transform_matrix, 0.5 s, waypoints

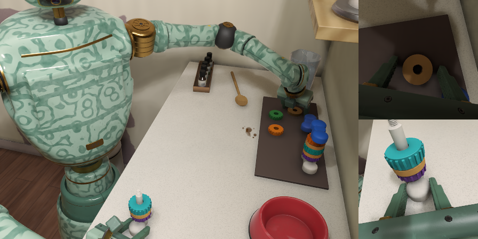R 517 -51 18, -39 82 -42, 90 43 0, 39. L 422 683 25, -12 48 -87, 97 24 0, 72. Base. Camera 953 -243 667, -66 48 -58, 59 81 0
right matrix: -0.179 0.903 -0.391 0.517 0.378 0.430 0.820 -0.051 0.908 -0.001 -0.418 0.018; gripper: 0.039
left matrix: -0.206 0.971 -0.122 0.422 0.842 0.239 0.483 0.683 0.498 -0.003 -0.867 0.025; gripper: 0.072
base: 0.000 0.000 0.000

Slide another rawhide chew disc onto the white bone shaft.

right matrix: -0.179 0.903 -0.391 0.517 0.378 0.430 0.820 -0.051 0.908 -0.001 -0.419 0.018; gripper: 0.000
left matrix: -0.204 0.972 -0.116 0.422 0.846 0.235 0.479 0.680 0.493 0.000 -0.870 0.043; gripper: 0.046
